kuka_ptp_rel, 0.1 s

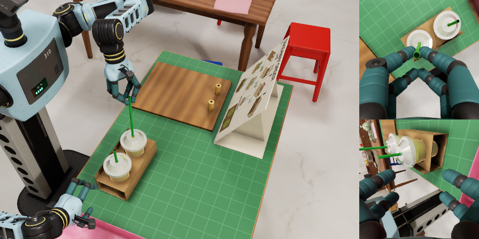R joints 19 54 1 95 -68 101 -70, 435 -284 177, -1 82 -57, 2 -57 -82, 59, tips 19 -38 120, 19 38 120, -19 38 120, -19 -38 120. L joints 109 24 -77 103 -80 95 -42, 425 0 309, 23 -15 -96, -56 -83 0, 3, tips 19 7 131, 19 -12 131, -19 -7 130, -19 5 130. Torso joints 653. Base. Camera 853 -655 1125, -23 60 -77, 93 38 2

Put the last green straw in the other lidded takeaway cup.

L: PTP_REL {A1 -1.11, A2 0.36, A3 -0.90, A4 1.15, A5 -1.22, A6 -1.13, A7 0.45}
L: GRIP(0.0)
